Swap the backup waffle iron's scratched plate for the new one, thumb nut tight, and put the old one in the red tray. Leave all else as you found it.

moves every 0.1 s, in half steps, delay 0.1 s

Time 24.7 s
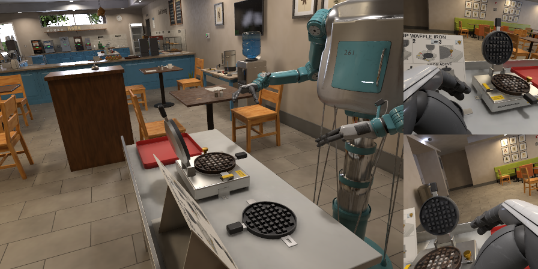C521 R553591598488551415402481502096t515488623i521606624m504606625e653564634 L612602479468565568594511534096t515512623i521394624m504394625e722569456

hold
R500504500 L500504500
R500514500e499520490 L500514500e501512496
R500528500e500538486 L500528500e501524491
R500538500e498550484 L500540500e499536490
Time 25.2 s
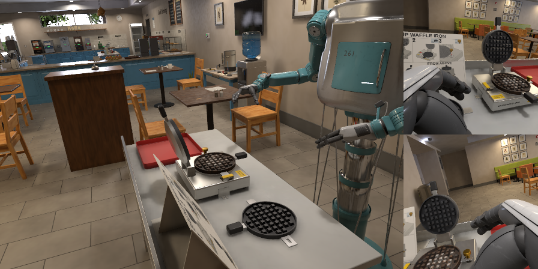C521 R553593598488551415402481502096t515488623i521606624m504606625e653565634 L612604479468566568594511534096t515512623i521394624m504394625e722569456

R500548500e498552484 L500548500e498540492
R500556500e497554483 L500556500e499542494
R500550500e496550488 L500550500e499540494
R500544500e498544492 L500542500e499540494
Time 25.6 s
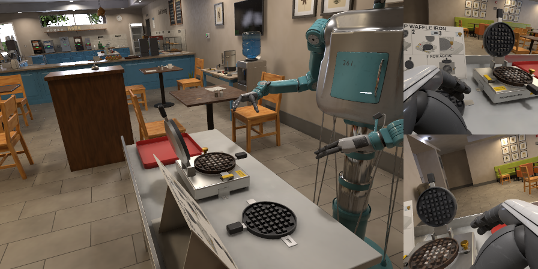C521 R553604598488551415402481502096t515488623i521606624m504606625e652576630 L612615479468565568593511534096t515512623i521394624m504394625e722578454

R500540500e499542494 L500540500e499540494
R500540500e499544494 L500542500e499540494
R500540500e499544494 L500540500e499540494
R500542500e498544492 L500542500e499540494
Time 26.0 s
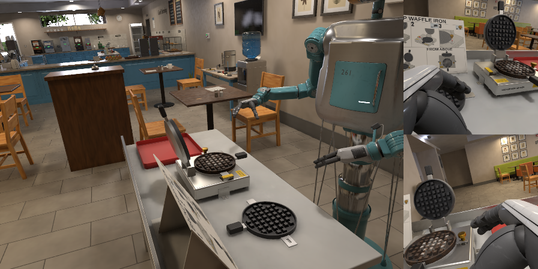C521 R553613598488551415402481502096t515488623i521606624m504606625e652586628 L612624479468565568594511534096t515512623i521394624m504394625e722586453

R500542500e498544492 L500542500e499540494
R500542500e498544492 L500542500e499540494
R500542500e498544492 L500540500e499540494
R500538500e500542493 L500536500e500538493
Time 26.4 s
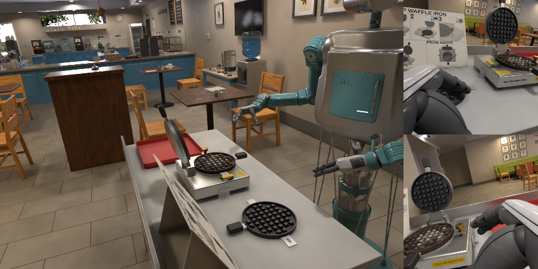C521 R553622598488551415402481502096t515488623i521606624m504606625e652595627 L612633479468565568593511534096t515512623i521394624m504394625e722595452

R500528500e501540496 L500528500e501536491
R500514500e499526497 L500514500e501522491
Re499510497
R500500500 L500500500
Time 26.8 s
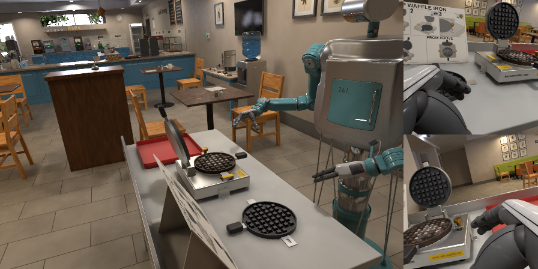C521 R553626598488551415402481502096t515488623i521606624m504606625e652603626 L612637479468566568593511534096t515512623i521394624m504394625e722602450

hold
hold
hold
Rm500498500
Ri498500500m500481499
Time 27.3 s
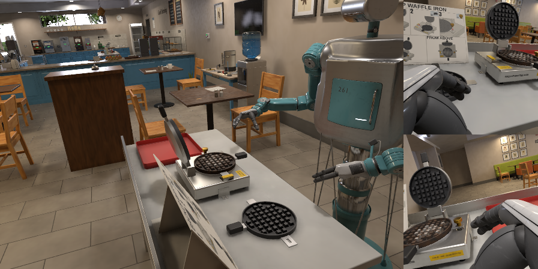C521 R553626598488551415402481502096t515488623i521606624m504606625e652603625 L612638479468565568594511534096t515512623i521394624m504394625e722602450

Ri496500500m500456485
Ri495500500m501444462
Ri496500500m502457456
Rm502480467
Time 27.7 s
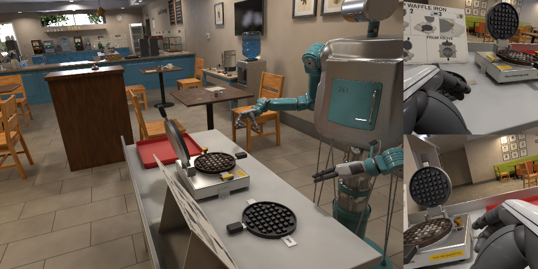C521 R553626598488551415402481502077t515488623i517605624m505554602e652603625 L612638479468565568593511534096t515512623i521394624m504394625e722602450

hold
Rm501498493
Ri500497501m500500495
R492490487503494502500t500506501i500489501m500500496 L497494498497500501500t500494501i500506501m500506500
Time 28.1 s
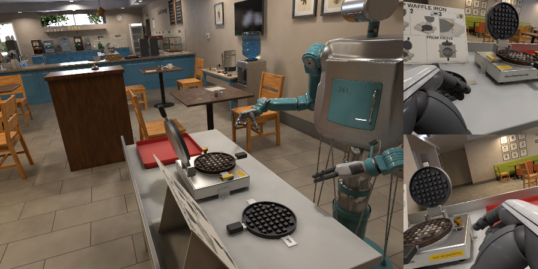C521 R553626598488551415402481502071t515488623i516605624m506543577e652603625 L612638479468565568593511534096t515512623i521394624m504394625e722602450

R476474467508486506500t500511501i500484501 L492484494493502503500t500489501i500511501m500512500
R459454442520476506500t500512501i500486500 L485474490488504507500t500489501i500512501m500512500
R449440421534466506500t500513500i500488500 L478466486484504509500t500488500i500512500m500512500
R449436411549468506500t500513500i500493500 L477460485484504509500t500488500i500511500m500512500
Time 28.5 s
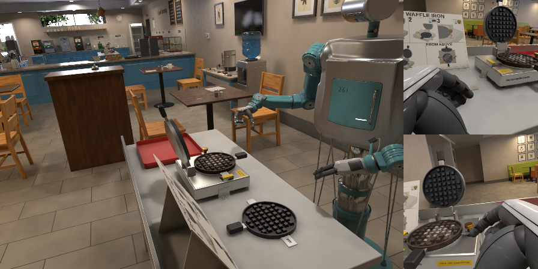C521 R547620589497560420403478487052t515499624i516589625m506544574e645602629 L610634478467569565594516531080t515501624i521406626m504405625e721602449

R456444411559478505500t500513500i500494500e388458550 L477458485482504509500t500498500i500501500m500501500
R468452411562492512500t500506500i500495500e397466525 L477458485482506509500t500482500i500510500m500506500
R477460408558504524500t500504500e407484496 L477460485482506509500t500497500i500502500m500503500
R493472399544504539500t499500500i500499500 L478460483482504509500t500497500i500503500m500505500
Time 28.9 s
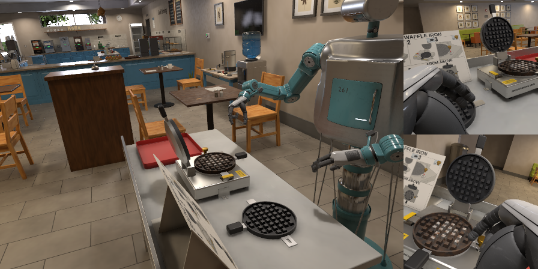C521 R539610571501588452408482466036t515511624i516581625m506544574e622594639 L605625474464574557593526525060t515489625i521415626m504413625e717601447

R511486390524494547500t500512499i500489499m500500498 L477458485482504509500t500493499i500506499m500504499
R532510390506476545500t500501500i499499500m500500501 L477458485483506511500t500501500i500501500m500502500
R546536398493460539500t501506500i500493500m500500499 L477460485483506511500
R541554424490454529500t500497500i500505500m500500501 L480464487484504509500
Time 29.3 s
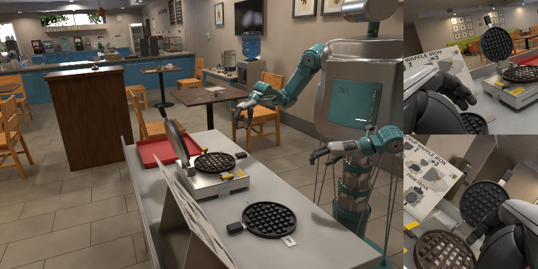C521 R542609548477590464421461453027t515517624i515575625m506544574e614599631 L600616470460578548592536517052t515485624i521420625m504417625e712600443

R527558456490458522500t500498500 L482470491487502506500
R510550481492468516500i500505500 L486478493491502503500
R501538496493478510500 L492484494493502503500
R498522503496488507500 L496492495
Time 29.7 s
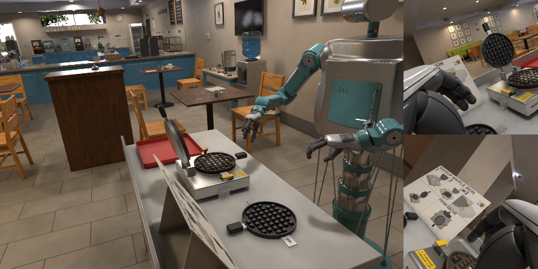C521 R547619538475584452443447437031t515515624i515579625m506544574e615596635 L596611468458581542591541512056t515489625i521418626m504417625e708598441

L499498497499500502500
R499502502 L500500500
R499502502
hold
B502496500
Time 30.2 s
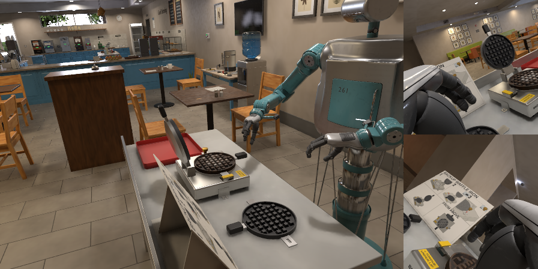C521 R547621539475582450447445436032t515515624i515580625m506544574e612593638 L596610467458581541590542511056t515489625i521418626m504417625e708598440

B506487501
B511474501
B516462502
B521452502
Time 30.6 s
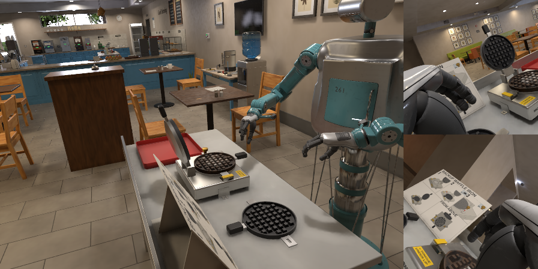C521 R542621541474583450447445436032t515515624i515580625m506544574e607593641 L591610470457581541590542512056t515489625i521418626m504417625e703598444

B523447502
B524446502
B523448503
B520454503
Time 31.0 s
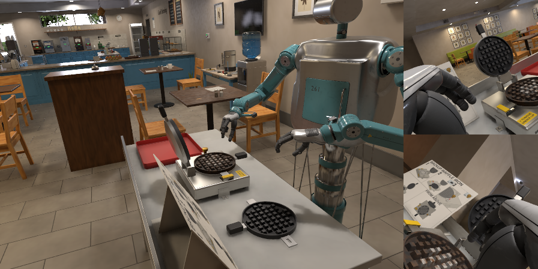C521 R520621554475583449447445436032t515515624i515580625m506544574e585593653 L570610483457581540590541512056t515489625i521418626m504417625e682598457

B516462502
B512473501
B506486500
hold
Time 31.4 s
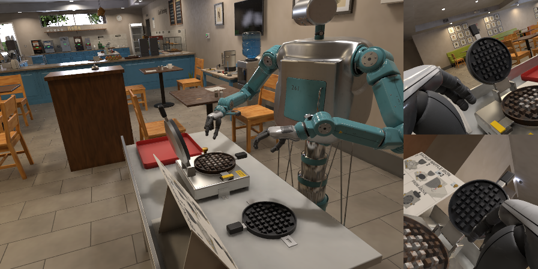C521 R504622563476583449447445436032t515515624i515580625m506544574e568593663 L554610492457581540590541513056t515489625i521418626m504417625e667598467

hold
hold
hold
hold
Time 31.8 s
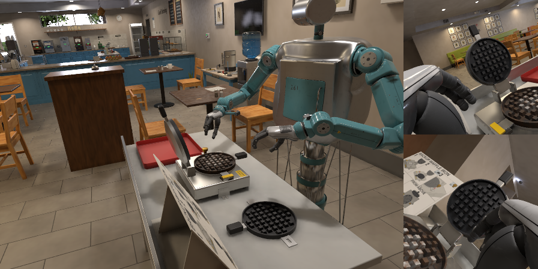C521 R504621563475583449447445435032t515515624i515580625m506544574e568593663 L554610492457581540590542513056t515489625i521418626m504417625e666598467

hold
hold
R498502499502512494500
R495502497505528489500
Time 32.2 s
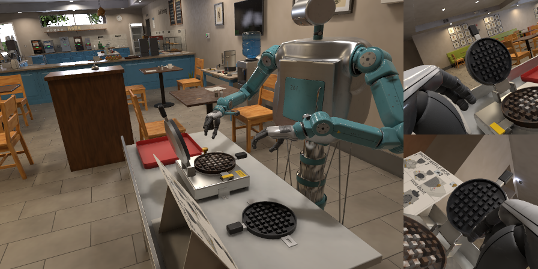C521 R504621563475583449447445435032t515515624i515580625m506544574e568593663 L554610493457581540590542513056t515489625i521418626m504417625e666598467

R494502494507542483500
R493502496507552478500
R491504496508558477500
R489504495510558478500e534546376
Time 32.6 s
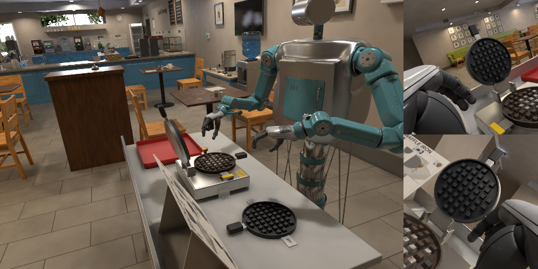C521 R502622563473588460425455451032t515514624i515580625m506544574e581608646 L554610493457581540590541513056t515489625i521418626m504417625e666598467

R490504493511558476500e496524404
R490504493509558475500e467512427
R489504495510558478500e446504440
R489504495510558478500e434496444
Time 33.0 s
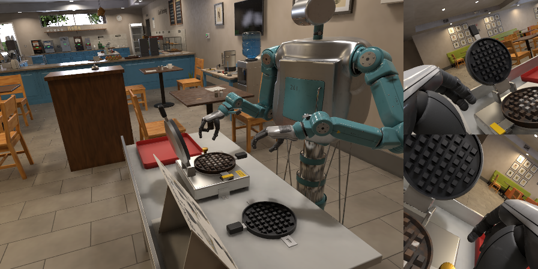C521 R500624563476594477405473486032t515514624i515580625m506544574e583615625 L554610493457581540590542513056t515489625i521418626m504417625e666598467

R487504494510558478500e426486446
R487504494509556475500e420480447
R488506497509556475500e428478438
R488508499508556477500e452478427
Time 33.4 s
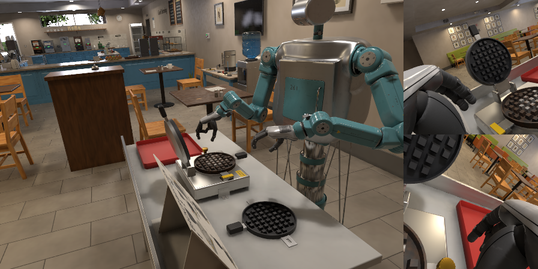C521 R498625562486599492404489526032t515514624i515580625m506544574e568612613 L554610493457581540590542513056t515489625i521418626m504417625e666598467

R492516497508546481500
R495526497507532486500
R496530499503516492500
R497526501
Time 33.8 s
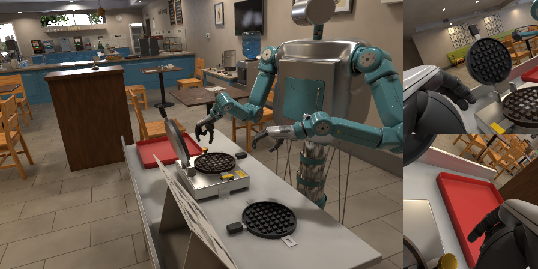C521 R497628562499600500418499557032t515514624i515580625m506544574e561609600 L554610493457581540590541513056t515489625i521418626m504417625e666598467

R500516500500500500500
hold
hold
R500500500
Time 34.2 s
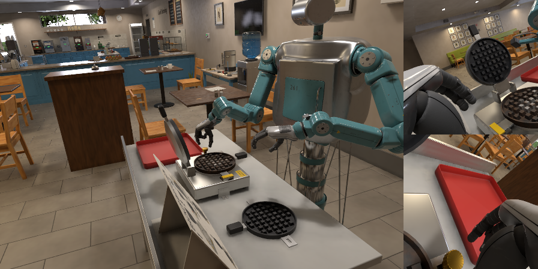C521 R496632562500600500419500559032t515514624i515580625m506544574e562609599 L554610493457581540590541513056t515489625i521418626m504417625e666598467

R500502500t500504500i500498500
R500510500t500506500i500495500
R501520498
R501524498t500504500i500495500
R498522499t500503500i500496500
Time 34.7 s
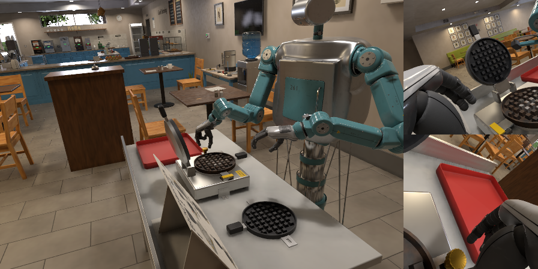C521 R497634562500600500419500558026t515519624i515576625m506544574e562609600 L554610493457581540590541513056t515489625i521418626m504417625e666598467

R500518500t500503500i500496500
R500512500t500503500i500496500
R500506500500498500500t500504500i500496500
R500502500500496500500t500504500i500496500
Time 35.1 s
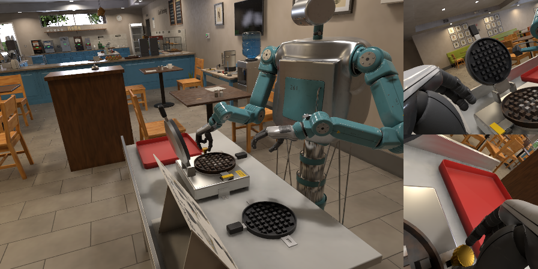C521 R496638561500600500419500558020t515522624i516571625m506544574e563610600 L554610493457581540590541513056t515489625i521418626m504417625e666598467

R500500500500496500500t500504500i500496500
R500500500500494500500t500499500i500496500
R500500500500492500500i500496500
R500500500500484500500t500504499i500497499
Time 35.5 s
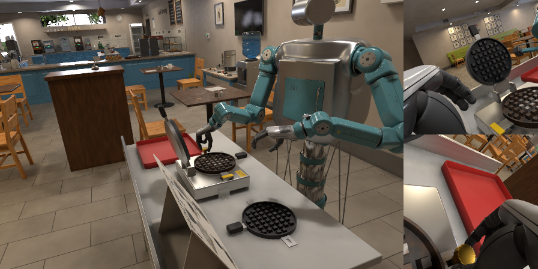C521 R497638561500600500417500556016t516525624i516567625m506544574e564610601 L554610493457581540590541513056t515489625i521418626m504417625e666598467

R500500500500450500500t501515496i502488496m500500498e490504563
R499500502500412500500t502524493i503479492m500500497
R499500502500390500500t501525492i503477491e479490623
R499498502498386499500i503478492m500500497
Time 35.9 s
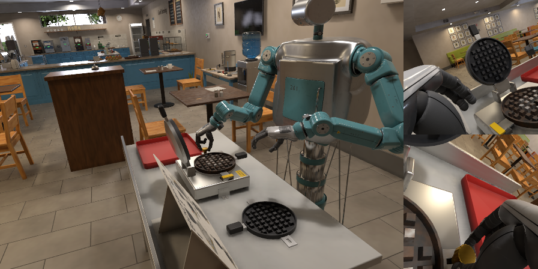C521 R496638561500600501403500523013t516526624i516565625m506544573e562611613 L554610493457581540590541513056t515489625i521418626m504417625e666598467

R499498502498386499500m500500497
R499500502498386499500m500500497
R499500502498386499500m500500497
R499500502498388499500
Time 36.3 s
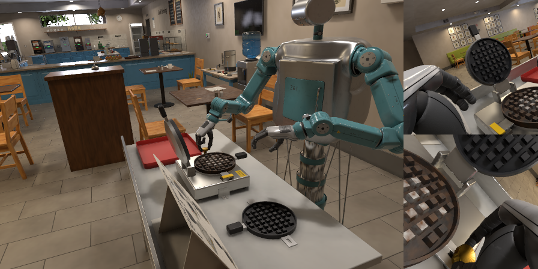C521 R497638561500600501418500443012t517527624i515565624m506544569e554603636 L554610493457581540590542513056t515489625i521418626m504417625e666598467

R498500503498388499500m500500497
R498500503498388499500
R496500502498388499500i504477492m500500497
R496500502498386499500
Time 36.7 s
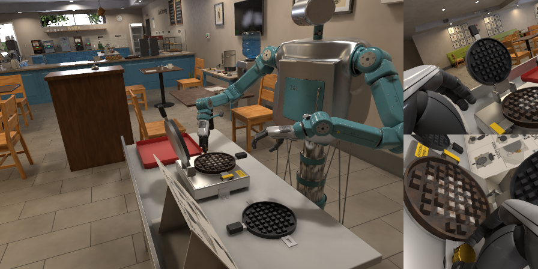C521 R497638561500600501487501401012t516528624i515565625m507544566e540590642 L554610493457581540590542513056t515489625i521418626m504417625e666598467

R496500502500386500500
R497500501500386500500m500501498
R498500499500386500500
R498500499501386498500
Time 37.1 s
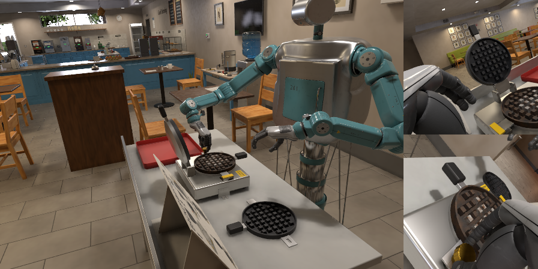C521 R497638562500600500564500423012t517528624i517566625m507544564e530585625 L554610493457581540590541513056t515489625i521418626m504417625e666598467

R498500499503386499500
R498500499502394501500
R498498499502432501500
R497498501502474501500
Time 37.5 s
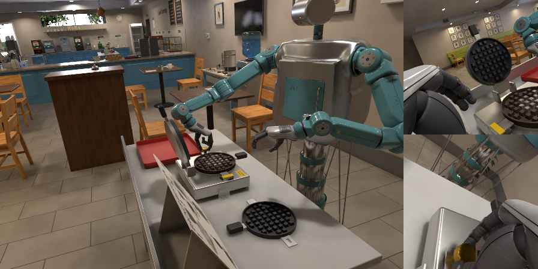C521 R497638562500600499600500494012t516528624i517566625m507545563e524576602 L554610493457581540590541513056t515489625i521418626m504417625e666598467

R498500499502494501500
R498500499
hold
Rt501517495i502481494
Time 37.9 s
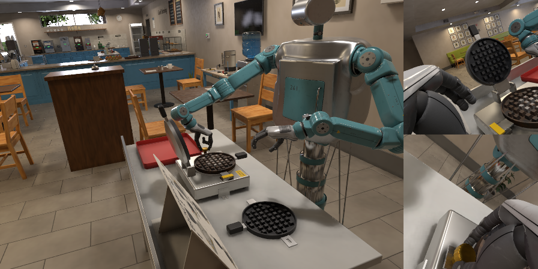C521 R497638562500600500600500506012t516528624i517566625m507545563e524575599 L554610493457581540590542513056t515489625i521418626m504417625e666598467

R498500499500502500500t500506499i500493499
R498500499500504500500t500499500i500501500
R498500499500508500500t500499500i500501500
R498500499500520500500t500498500i500501500
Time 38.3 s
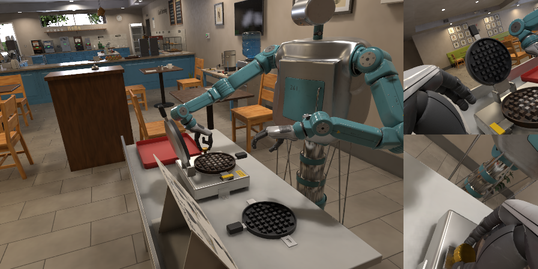C521 R497638562500600500600500504014t516527624i517568626m507545563e524575599 L554610493457581540590542513056t515489625i521418626m504417625e666598467

R500500500499554502500t500498500i500501500
R500500500499590502500e509532595
R501500503500610500500
R501500503498614499500
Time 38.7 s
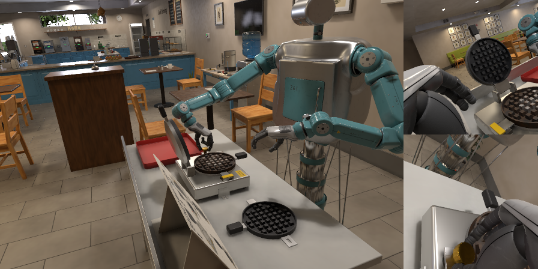C521 R496638561499600500591501458017t516525624i517570626m507545563e525579610 L554610493457581540590542513056t515489625i521418626m504417625e666598467

R500500500498614499500
R500500500498614499500
R499500502498612499500t500499500m500500501
R502500501497608501500m500499505
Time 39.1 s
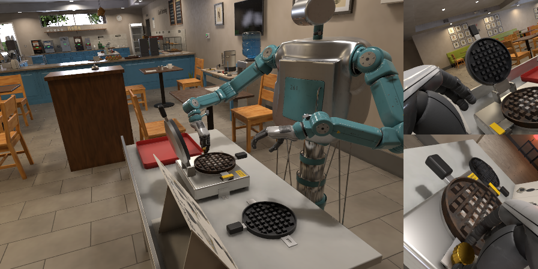C521 R496638562500600501529501404017t516525624i517570626m507545563e533586632 L554610493457581540590541513056t515489625i521418626m504417625e666598467

R503500499499608502500e555530551
R501500498499608502500t500499500e561546521
R501500498497610501500m500500501
R500500500499612502500i499500500m500500503
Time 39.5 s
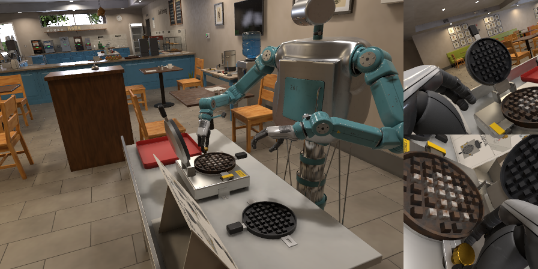C521 R496638561500600501452501412018t516524624i517570626m507544567e544592643 L554610493457581540590541513056t515489625i521418626m504417625e666598467

R500500500500612500500i499501500m500500505
R498500499502614501500m500500505
R498500499502614501500m500500504
R500500500502614501500
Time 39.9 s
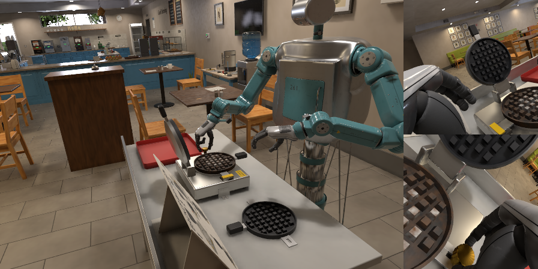C521 R496638561501600499403500476019t515523624i516570626m507544572e555605632 L554610493457581540590541513056t515489625i521418626m504417625e666598467

R502500501503614499500t500500501e517518380
R503500499504610501500
R502500497504576501500e496494418
R502500497503532499500
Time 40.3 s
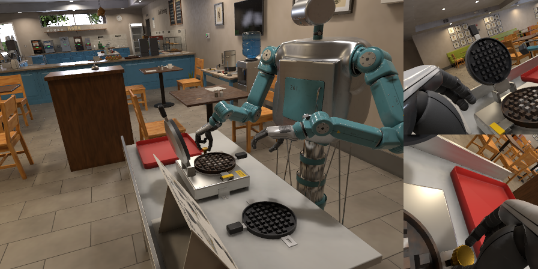C521 R496638562500600499415501552019t515523625i516571626m507544573e560610608 L554610493457581540590541513056t515489625i521418626m504417625e666598467

hold
R502500501502500501500
R501500498
hold
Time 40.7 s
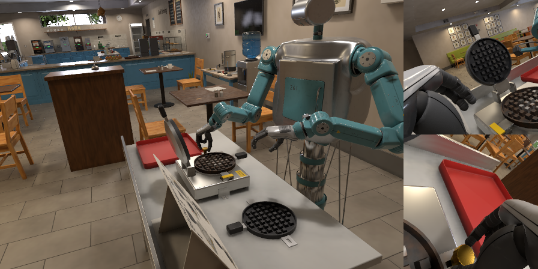C521 R496638562500600500419500558019t515523625i516571626m507544573e560609604 L554610493457581540590542513056t515489625i521418626m504417625e666598467

Rm500500501
hold
Rt500506500i500495500
R500500500500498500500t500507500
R500500500500496500500i500494500
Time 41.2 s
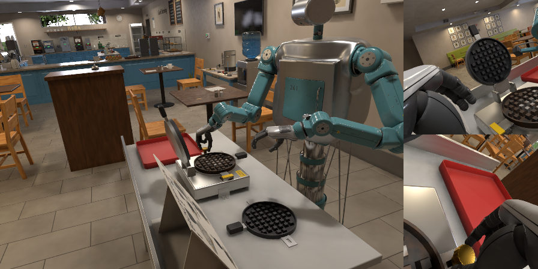C521 R496638561500600500419500558016t515525625i516569626m507544574e560609604 L554610493457581540590541513056t515489625i521418626m504417625e666598467

R499500502500496500500t500503499i500499499
R499500502500494500500t500508498i500494498m500500499
R499500502500492500500t501514496i501488497m500500497
R499500502500476500500t501519495i502484496
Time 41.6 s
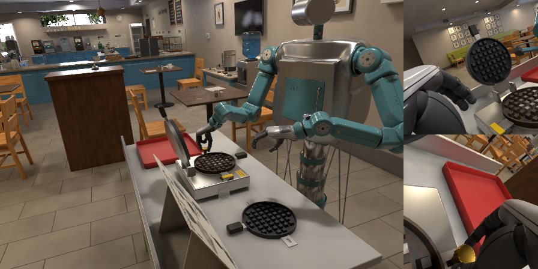C521 R497638561500600500416500555014t515526625i515567625m507544574e560609605 L554610493457581540590541513056t515489625i521418626m504417625e666598467

R499500502500436500500m500500497
R499500502500402500500m500500497e490494606
R499500502500388500500m500500497
R499500502500386500500m500500497
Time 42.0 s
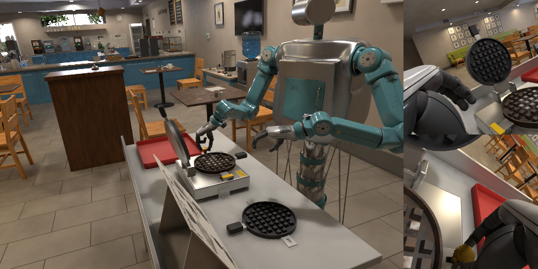C521 R497638561500600501400500506013t516527625i516565625m507544570e559609617 L554610493457581540590542513056t515489625i521418626m504417625e666598467

R500500500498386499500
R500500500498386499500t499518495m500500497
R499502502499386497500
R499502502499388497500
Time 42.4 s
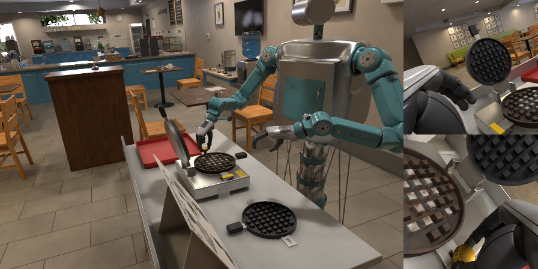C521 R497638561500600501429500430013t516527625i515565625m507544567e551600639 L554610493457581540590542513056t515489625i521418626m504417625e666598467

R499500502498390499500m500500497e430428518
R499502502498392499500e431434492
R496502502498392499500
R496500502498392499500m500501499
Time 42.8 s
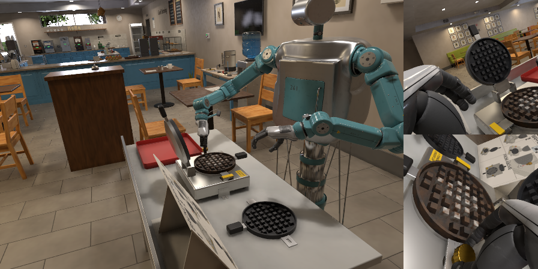C521 R497638561499600501501501400012t516527625i515566625m507544564e537585644 L554610493457581540590542513056t515489625i521418626m504417625e666598467

R497502501498388499500
R496502499501386498500
R498500499501386498500
R498502499500386500500
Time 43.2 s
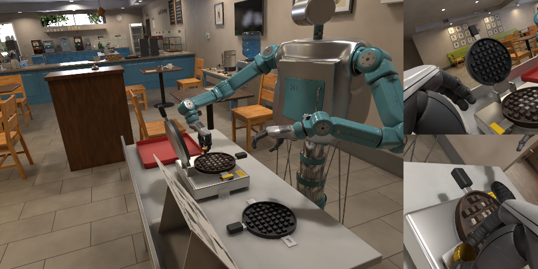C521 R497638562500600500573500432012t517528625i515567626m507545563e528582626 L554610493457581540590542513056t515489625i521418626m504417625e666598467

R498502499502386501500
R498500499502396501500t498516495i502484495
R498500499503436499500
hold
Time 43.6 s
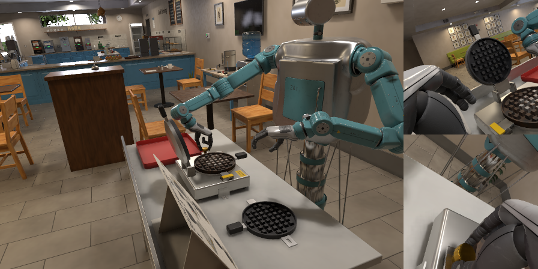C521 R497638562500600499600500501012t516528625i515567626m507545563e523575602 L554610493457581540590541513056t515489625i521418626m504417625e666598467

hold
hold
R499500497499506502500t499511497i502488497
R499500497499518502500t500503499i501496499
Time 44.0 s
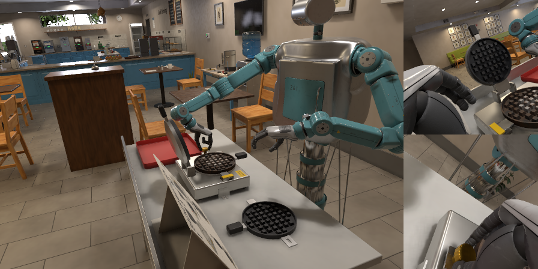C521 R496638562500600500600500505012t516528624i515567625m507545563e523574599 L554610493457581540590542513056t515489625i521418626m504417625e666598467

R499500497500550500500t500499500i500501500
R498500499500584500500t500499500e504524582
R500500500500600500500t500498500i499502500
R501500503500602500500t500498500i500502500
